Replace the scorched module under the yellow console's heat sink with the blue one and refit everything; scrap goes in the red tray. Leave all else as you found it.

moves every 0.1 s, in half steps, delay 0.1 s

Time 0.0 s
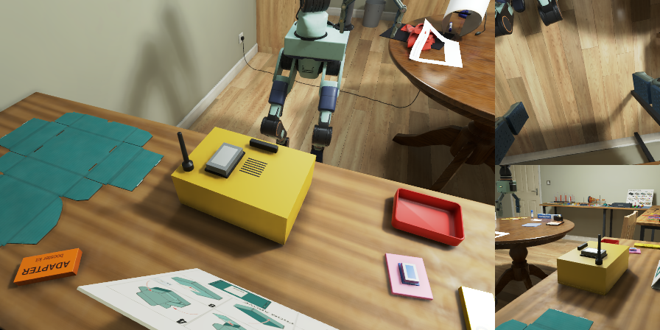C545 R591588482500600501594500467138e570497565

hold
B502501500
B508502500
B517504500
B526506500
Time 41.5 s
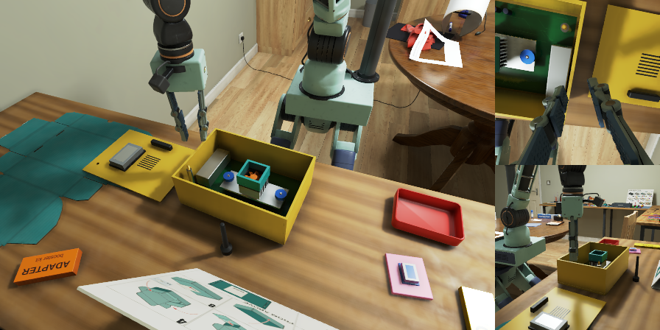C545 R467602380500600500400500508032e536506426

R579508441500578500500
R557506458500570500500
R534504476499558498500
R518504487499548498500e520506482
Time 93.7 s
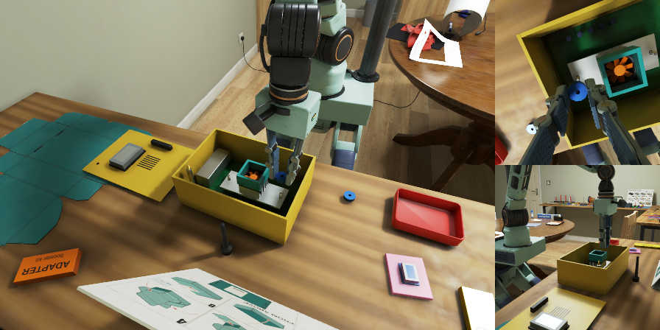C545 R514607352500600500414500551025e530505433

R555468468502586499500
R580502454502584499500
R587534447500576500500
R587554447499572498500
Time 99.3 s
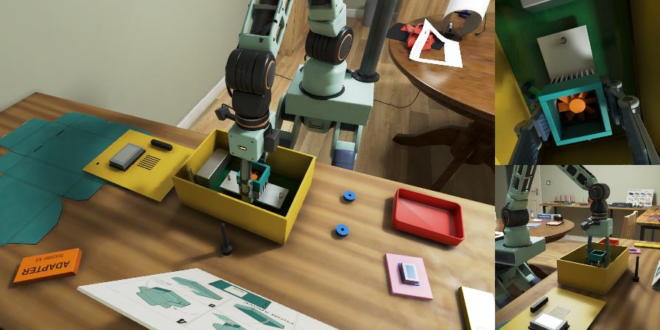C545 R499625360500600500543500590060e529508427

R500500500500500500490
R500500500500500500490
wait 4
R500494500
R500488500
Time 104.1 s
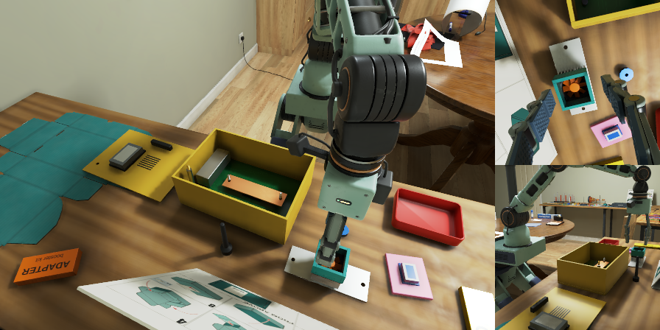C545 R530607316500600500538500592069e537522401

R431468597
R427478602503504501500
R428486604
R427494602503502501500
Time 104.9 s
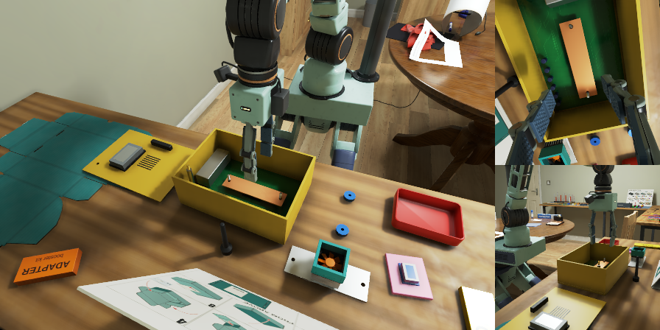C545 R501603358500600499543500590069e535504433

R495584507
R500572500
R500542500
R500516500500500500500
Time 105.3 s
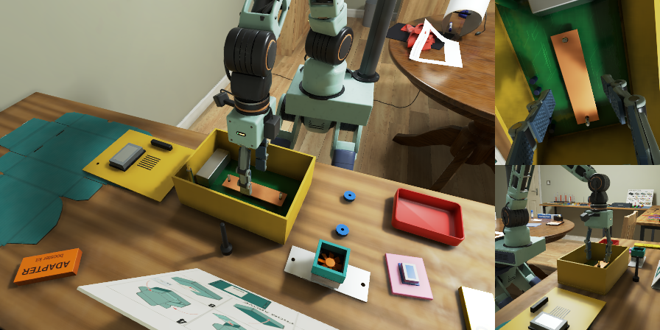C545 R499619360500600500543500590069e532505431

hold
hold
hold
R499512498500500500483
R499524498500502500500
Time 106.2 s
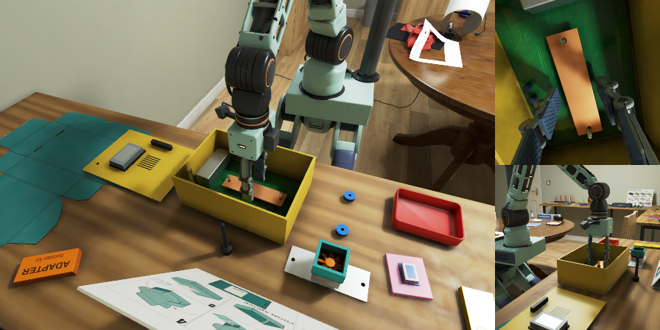C545 R499626360500600500544500590052e529508427

R500508500
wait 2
R500498500500500500460
R500500500500500500460
R500500500500500500460
hold
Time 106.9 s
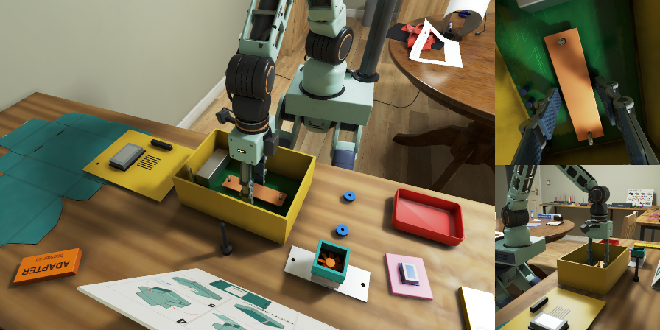C545 R499628360500600500544500590052e529508427

hold
hold
R500500500500500500460
R500500500500500500461
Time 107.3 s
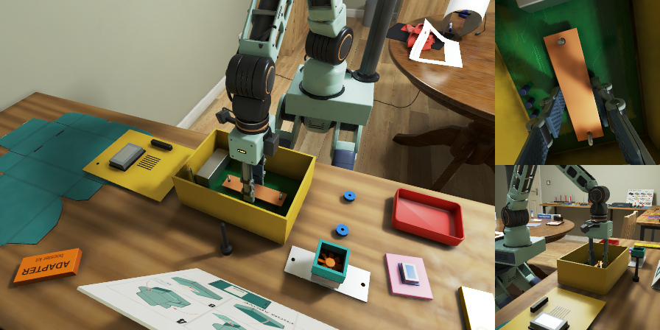C545 R499628360500600500544500590039e529508427

hold
hold
hold
hold
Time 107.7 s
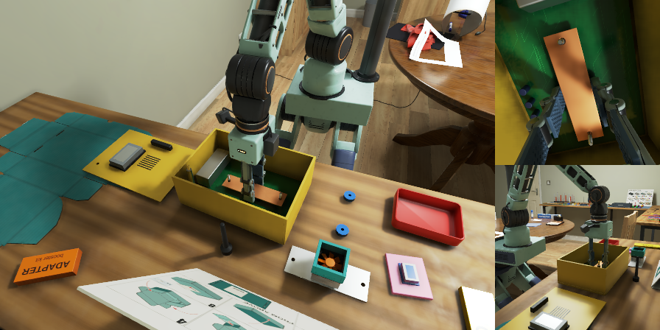C545 R499628360500600500544500590039e529508427

R500494500
R500488500
R500470500
R500450500
R500416500
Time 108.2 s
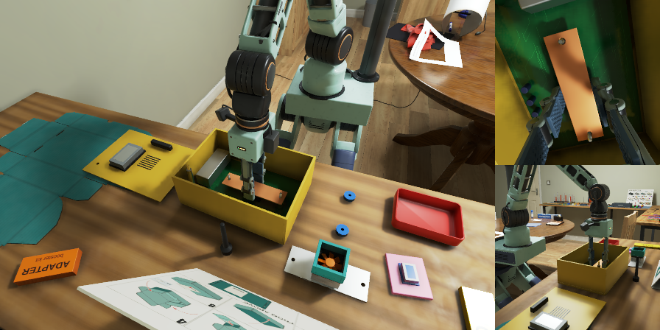C545 R499625360500600500544500590039e530507428

R502394499500504500500
R512390497500526500500
R530402492500552500500
R567430480502570499500
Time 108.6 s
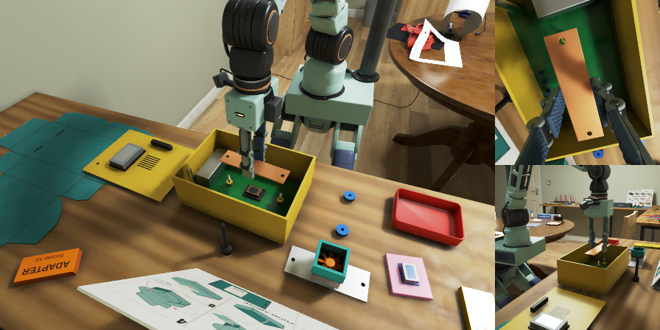C545 R500607360500600500547500588039e536503434

R599460471502578499500
R616492465500576500500
R619514466499572498500
R613536467499568498500
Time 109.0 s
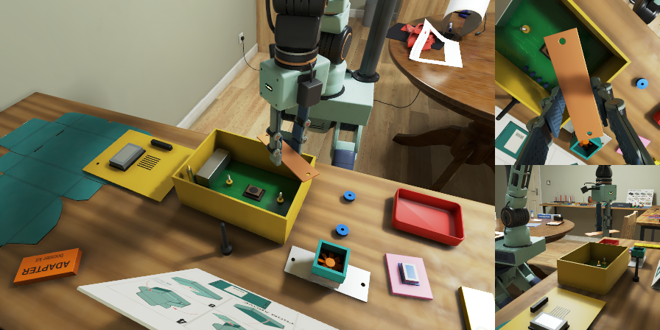C545 R519595354499600501589500546039e544501435

R607554469499566498500
R592574472499564498500
R581588476498564497500
R557598483496558498500
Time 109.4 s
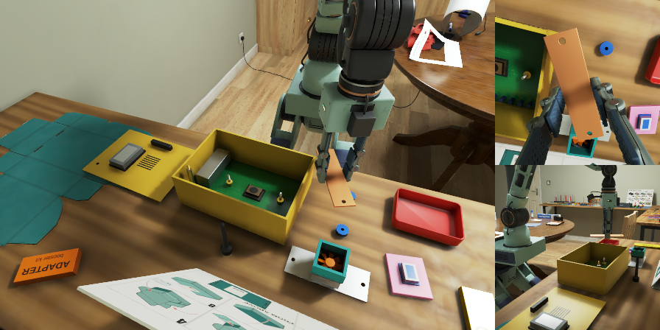C545 R542606347499600501600501498039e548503428

R534598492497550499500
R514576496499534498500
R503552498499516498500
R500528500500506500500
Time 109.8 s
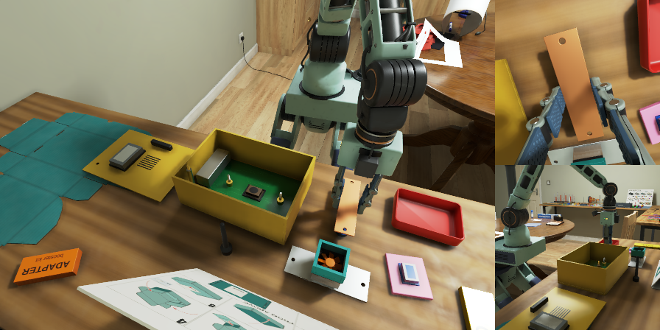C545 R551624345500600500594500465039e551507418

R500514500
R500506500
hold
hold
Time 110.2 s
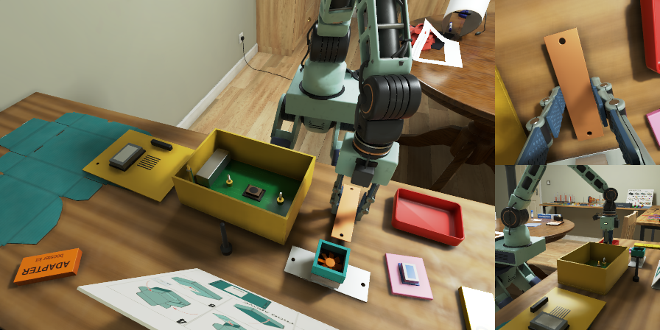C545 R551630345500600501592500460039e550509416

R500500500500500500500
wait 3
R500500500500500500511
hold
hold
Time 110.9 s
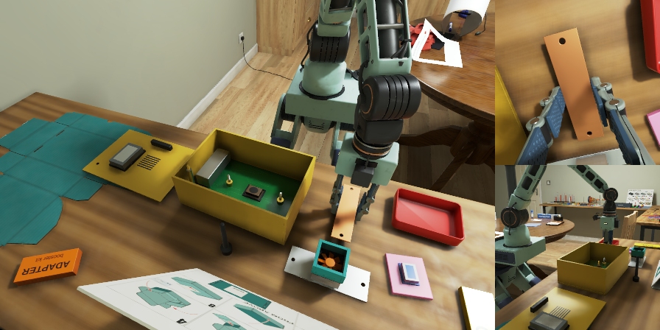C545 R551630345500600501592500460040e550509416

hold
R500492500
R500476500498500501500
R496450500498492501500
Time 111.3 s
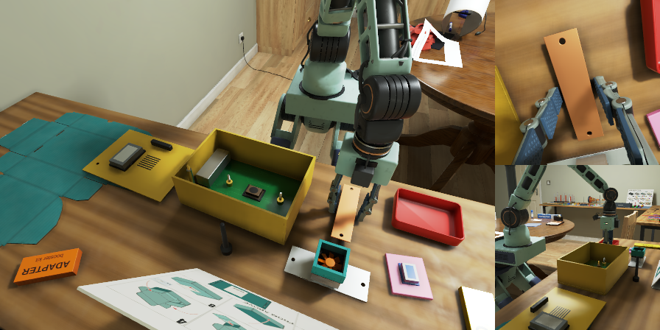C545 R551630345500600501592500460050e550509416

R489420504500474500500
R473402509500456500500
R451404515500442500500
R427416521502436499500
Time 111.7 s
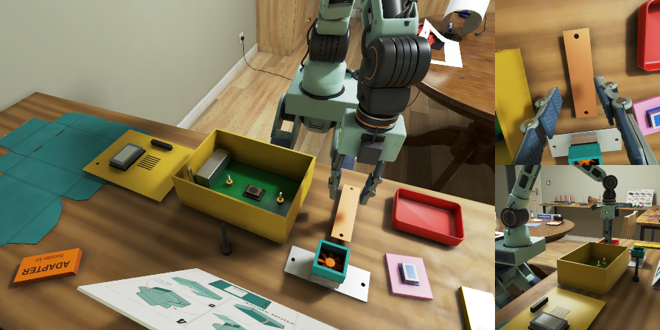C545 R548614346500600500598500478050e550504425

R407434526503434501500
R395456530501434502500
R389474532501434502500
R385490534501432502500
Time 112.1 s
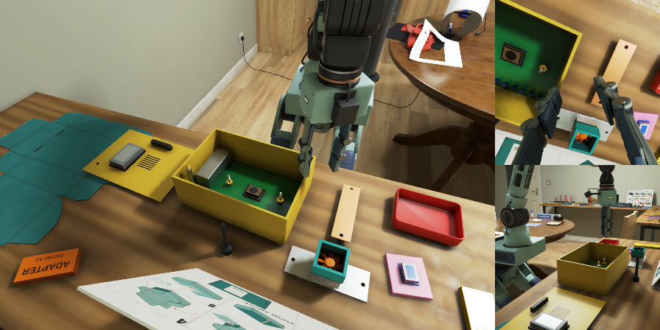C545 R530599351500600500596500527050e546501433

R387506533501426502500
R395524530501422502500
R424544521501422502500
R454562513501434502500
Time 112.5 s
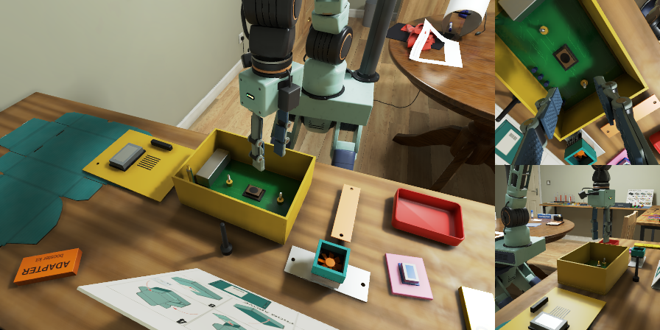C545 R505600358501600500569500573050e539502435

R480586505501462502500
R496590500
R502572499
R503546501
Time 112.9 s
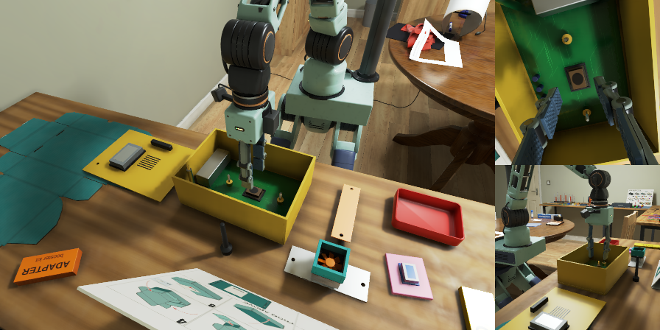C545 R499617360501600500543499590050e532505430

R501522502
R500504500
hold
hold
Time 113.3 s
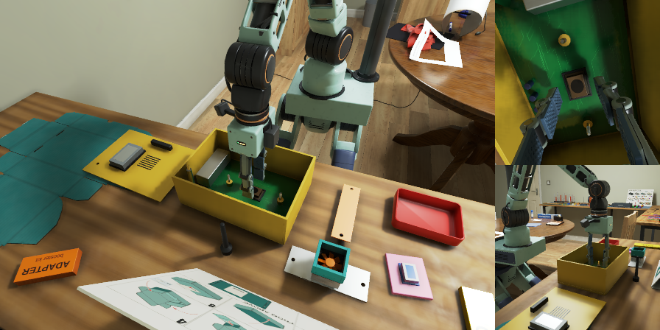C545 R499623360500600500543500590050e530507428

R502512499500502500488
R502524499
R500524500
R500518500
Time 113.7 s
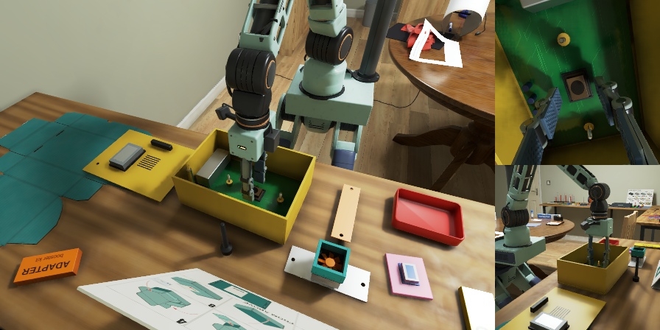C545 R499626360500600500544500590050e530507427

R500510500
hold
hold
hold
hold
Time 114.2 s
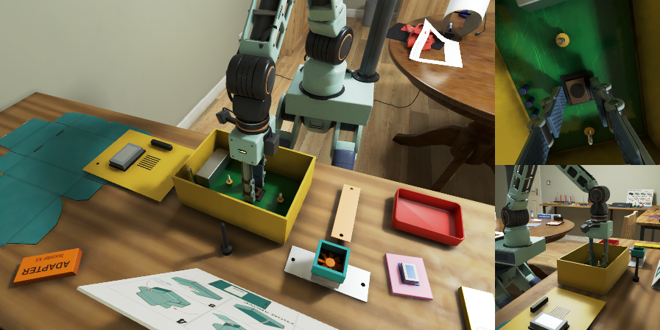C545 R499628360500600500544500590038e529508426

hold
R500500500500500500482
hold
hold
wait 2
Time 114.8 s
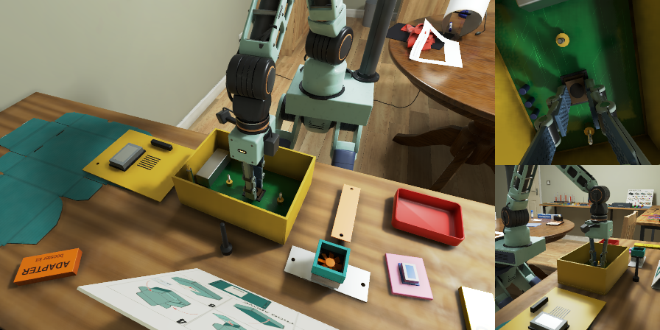C545 R499628360500600500544500590023e529508426

hold
R500488500
R500468500
R500438500
R501408502
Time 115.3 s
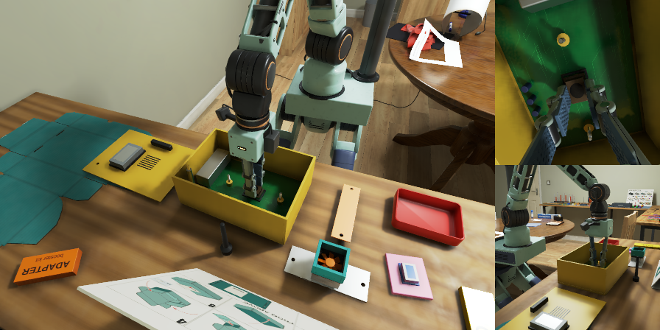C545 R499624360500600500544500590023e530507428

R504396500500502500500
R512402497
R539430491502508499500
R579462485502516499500
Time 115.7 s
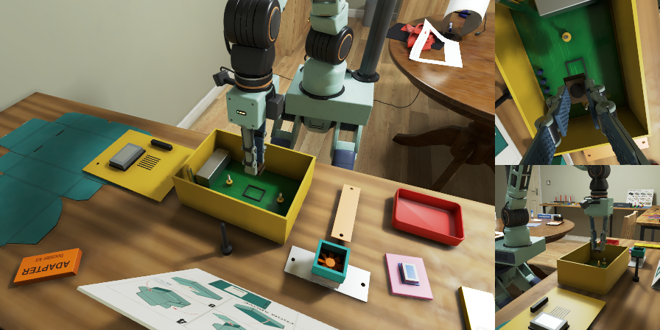C545 R500606360500600500545501589023e536503435

R607490478500520500500
R618504476500522500500
R622512476499524498500
R621518474499524498500
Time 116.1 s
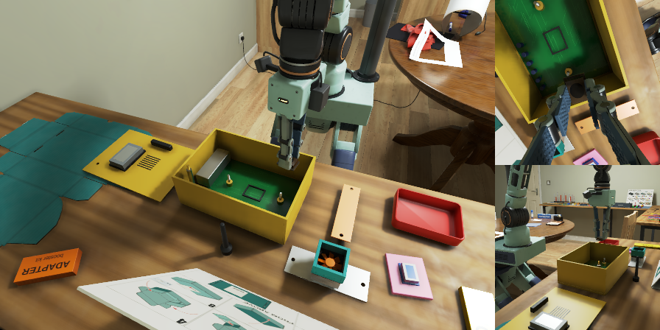C545 R521599355499600500557500582023e543501436

R619520475499524498500
R619522475501524497500
R622526476499524498500
R622530476499524498500
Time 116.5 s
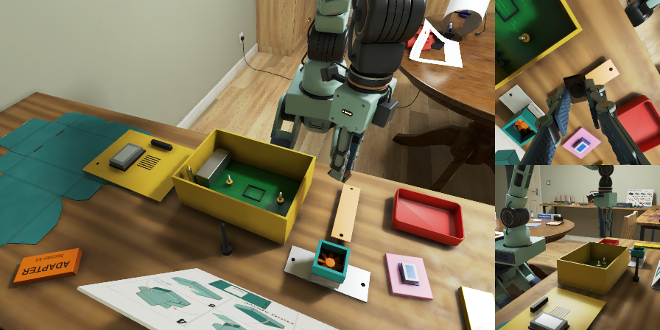C545 R547603350499600500571500570023e549501432

R616528477499522498500
R617532474499522498500
R613536476499522498500
R612540477499522498500
